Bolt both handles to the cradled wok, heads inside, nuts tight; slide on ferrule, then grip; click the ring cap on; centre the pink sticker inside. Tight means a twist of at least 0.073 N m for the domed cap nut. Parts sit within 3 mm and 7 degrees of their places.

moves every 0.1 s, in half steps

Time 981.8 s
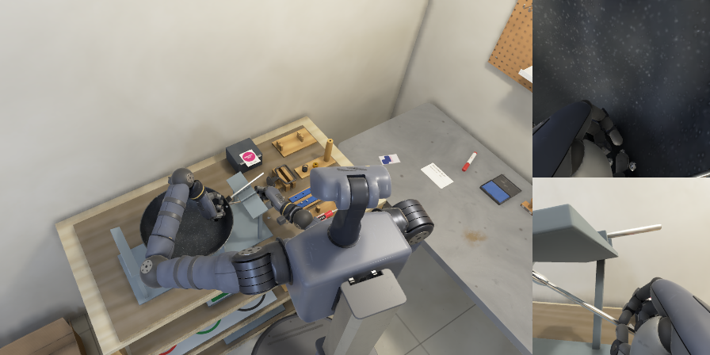C552 R490852493421556525481439577000t518541605i519555607m507545563r489543556l478542551e596845414 L465833472572554544509430571003t517466606i518439608m506457574r490460566l479461559e422800391

R500500496509508509500 L502500501513510510500
L503500499t500502501
hold
Li500500499
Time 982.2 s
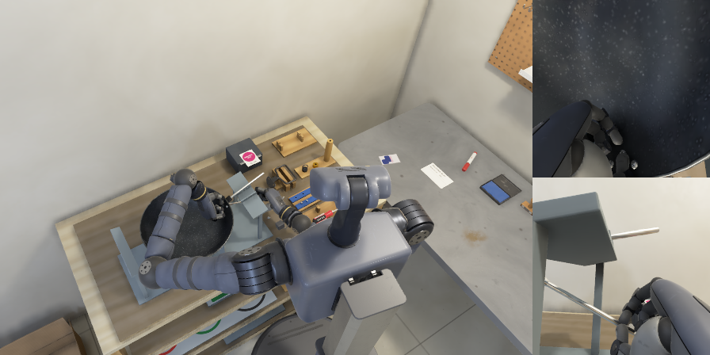C552 R490852493420552530486435575000t518541605i519555607m507545563r489543556l478542551e593845409 L465833472571555544515427567004t517467606i518439608m506457574r490460566l479461559e422799390

hold
R500500500 Li500501499
L504500500
L505498498t500501501
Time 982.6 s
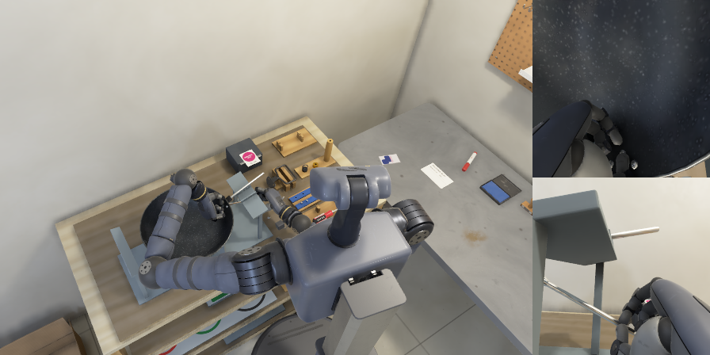C552 R490852493420552530486435575000t518541605i519555607m507545563r489543556l478542551e593845409 L465833472571555544515427567004t518467606i518439607m506457574r490460566l479461559e422800390

L505498498
hold
hold
hold
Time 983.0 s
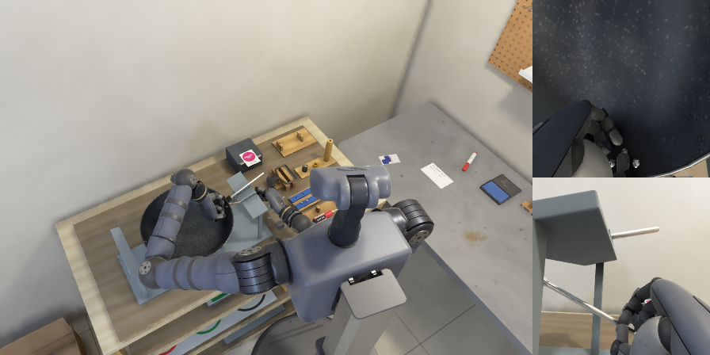C552 R490852493420552530486435575000t518541605i519555607m507545563r489543556l478542551e593845409 L466833471571555544515427567004t518467606i518440607m506457574r490460566l479461559e422799390

hold
Lt499497501i500504501
Lt500496500
Lt500496500i501505500
Lt500502500i501506500
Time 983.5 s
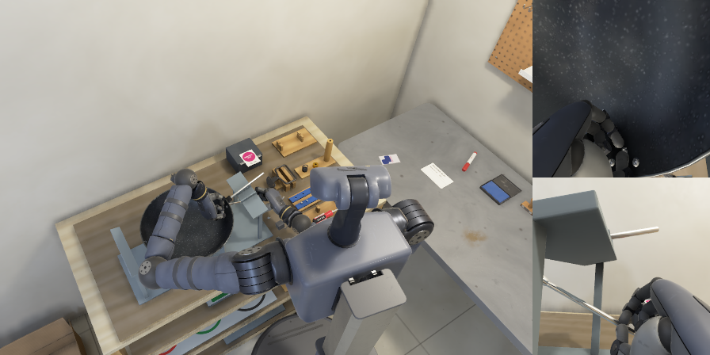C552 R490852493420552530486435575000t518541605i519555607m507545563r489543556l478542551e593845409 L466833471571555544515427566000t518464607i519444608m506457574r490460566l479461559e422799390

Li501506499
Lt500501499i500501499
Lt500497498i500501497m500500498r500500498l500500498
Lt500495498i500502497m500500497r500500497
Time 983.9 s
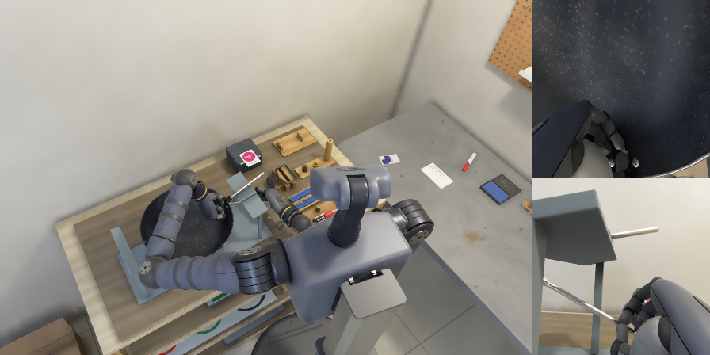C552 R490852493420552530486435575000t518541605i519555607m507545563r489543556l478542551e593845409 L466833471571555544515427567000t518465605i519446607m506457573r490460565l479461558e422800390

Li501503498m500500497l501500497
Lm500500497r500500497
Lm500500497r500500497l501499498
Lt501496499i501504498m500500497r500500497l500500498
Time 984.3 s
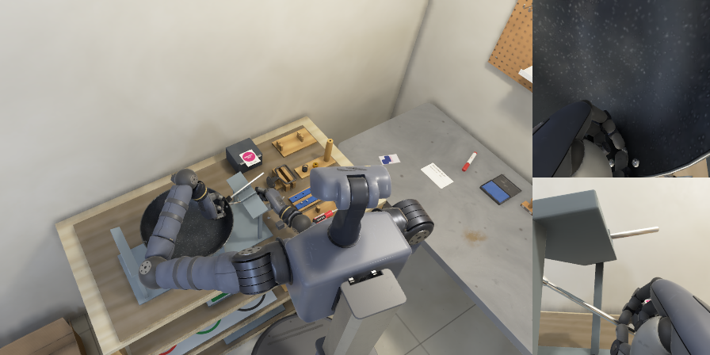C552 R490852493420552530486435575000t518541605i519555607m507545563r489543556l478542551e593845409 L466833471571555544515427567000t517464605i519446607m506457569r490460561l479460555e422800390

Li500504498m500500497r500500497l500500498
Lm500500497l500500498
Lm500500497r500499497l500499498
R500498500498498499500 L502500501502500501500
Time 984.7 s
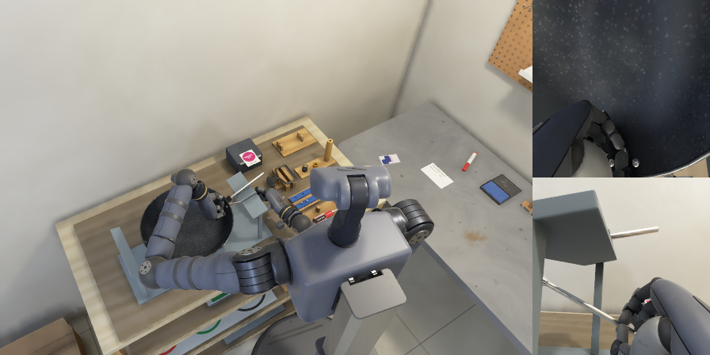C552 R490852493420552529486435575000t518541605i519555607m507545563r489543556l478542551e593845409 L466833471571555544515427566000t518464606i519446608m507457565r490459558l479460553e422800390

R497496501482486487500 L500500500513508510500t501497499i501504498m500499498l500499499
R497494503461474474500e578488647 L500500500525516518500m500499500r499498500
R500496504452468465500 L502502501530520522500
R501500503450468464500 L502502501531520523500
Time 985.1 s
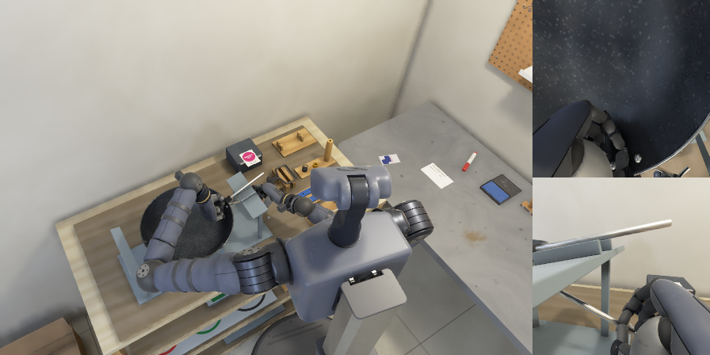C552 R490852493429570498461462584000t518541605i519555607m507545563r489543556l478542551e605842435 L466833471569556546532419550000t518464606i519446608m507456565r490458558l478459552e421799387

R500500500450468464500 L500500500532520521500
R500500500450468464500 L500502500530520520500
R501498503450466464500e472428606 L500500500530520520500
R500496504450466464500 L500500500531520523500
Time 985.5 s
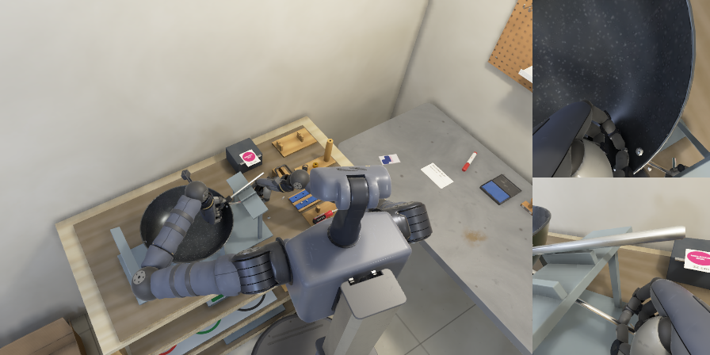C552 R491853491454577456437507577000t518541605i519555607m507545563r489543556l478542551e605827463 L465833471567556549551417524000t518464606i519446608m507456565r490457558l478459552e419797381

R497496503450466464500 L500500500531520523500
R497496503451468467500 L500500500530520520500
R496496500453470468500 L500500500530518520500
R496498500455470469500 L502500501529518519500
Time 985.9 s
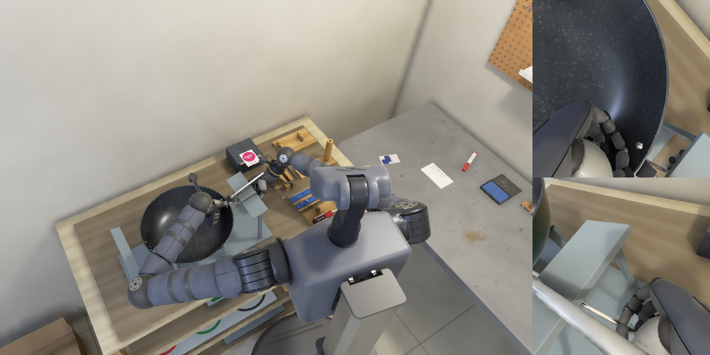C552 R492852490487563423428548551000t518541605i519555607m507545563r489543556l478542551e588814474 L465833472566555552565424497000t518464606i519446608m507456565r490457558l478459552e418795374

R497498501467478476500 L502500501521514516500
R500498500480486486500 L502500501513508510500
R501500498486492492500 L503500499508504506500
R500500500488494492500 L503500499506504505500
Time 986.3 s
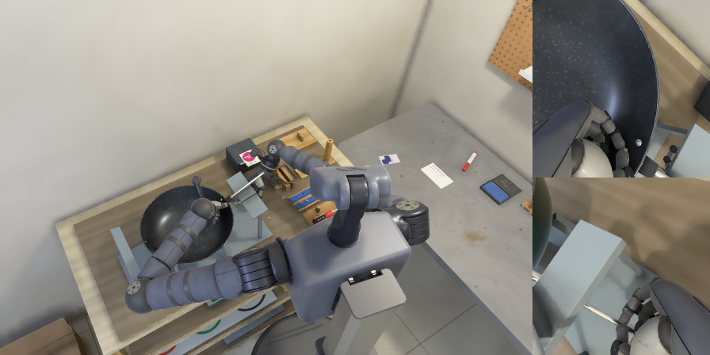C552 R492852490502550413430562534000t518541605i519555607m507545563r489543556l478542551e574806476 L465833472565554553570430485000t519464606i519446608m507456565r490457558l478459552e417793370

R499500502489492491500e457466503 L502500501506504505500
R499500502489492491500 L502500501506504505500e497494497
R498500504490492493500 L502500501506504505500
R499500502490492493500 L502500501508506506500
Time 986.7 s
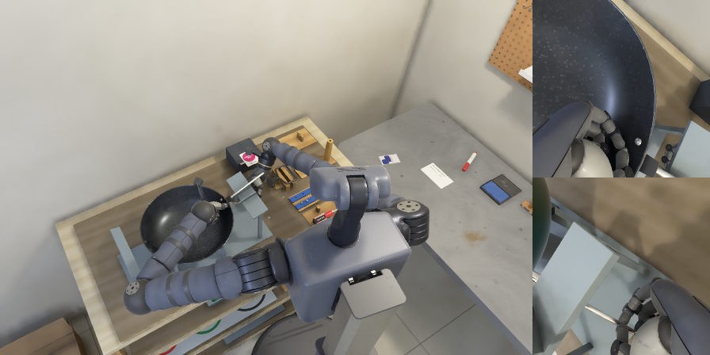C552 R492851490510542410432569525000t518541605i519555607m507545563r489543556l478542551e563798475 L465833472565554553572434479000t518464606i519446608m507456565r490457558l478459552e417792369

R503498499492496494500e428448481
hold
hold
R502500501500500500500
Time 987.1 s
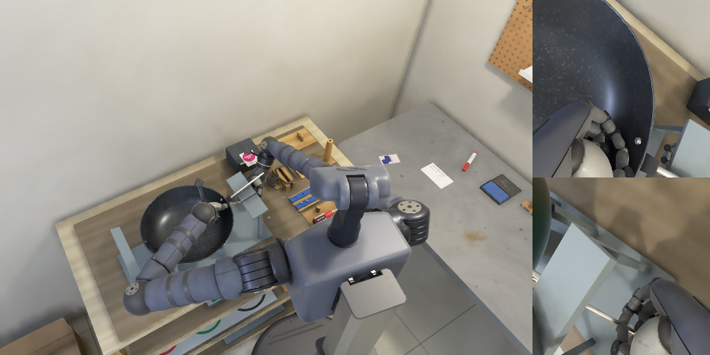C552 R492851490512540409433571522000t518541605i519555607m507545563r489543556l478542551e554791473 L465833472565554553573435477000t518464606i519446608m507456565r490457558l478459552e417792368

hold
hold
hold
R499498506505504502500
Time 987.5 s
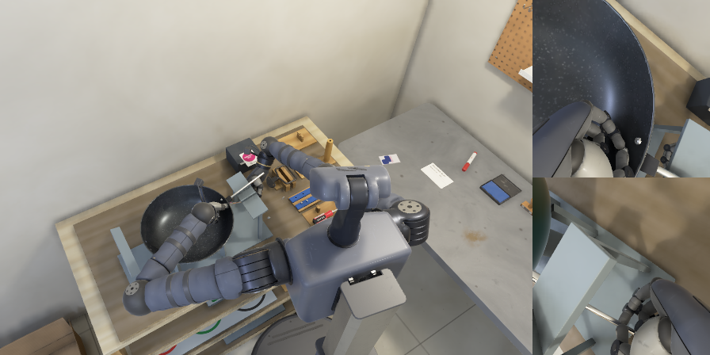C552 R492851490512540409433571523000t518541605i519555607m507545563r489543556l478542551e553791473 L465833472565554553573435477000t518464606i519446608m507456565r490457558l478459552e417792368

R501496503509510504500e588558533
R505496494502506501500
R506498492491498496500
R498496495491496496500 Lt499498499m500500501r500501500l500500501
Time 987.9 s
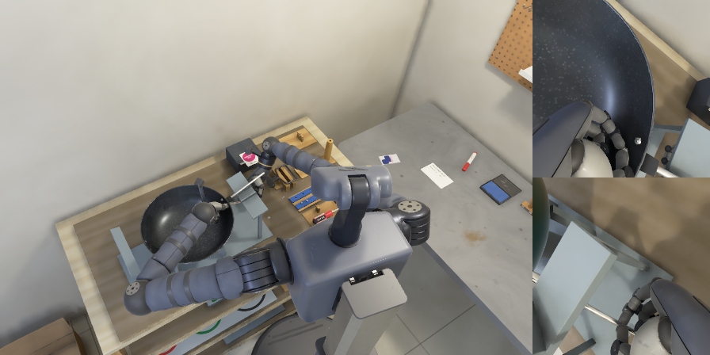C552 R493851489511540409434572524000t518541605i519555607m507545563r489543556l478542551e561796476 L465833472565554553573435477000t518463606i519446608m507456565r490457558l478459552e417792368

L502502501
hold
hold
R498496499
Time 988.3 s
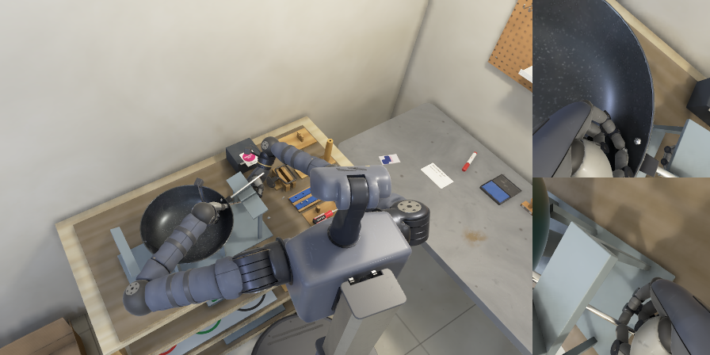C552 R493851489511539409435572523000t518541605i519556607m507545563r489543556l478542551e559795475 L465833472565554554573435477000t518463605i519446608m507456566r490458558l478459553e417792368

hold
hold
hold
R497498501506504505500e545512518
